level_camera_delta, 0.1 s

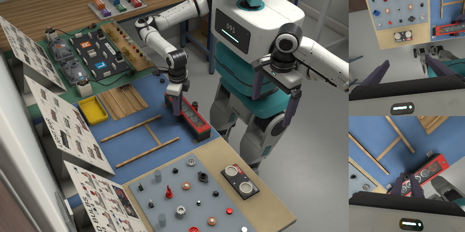R -8 1002 1008, 0 100 1, 30 0 95, 24. L 284 766 769, 0 100 0, -51 0 86, 128. Base. Camera 1908, -2 72 70, 100 2 0

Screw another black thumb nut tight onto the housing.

R500500500500524500515 L500500500 B500500500
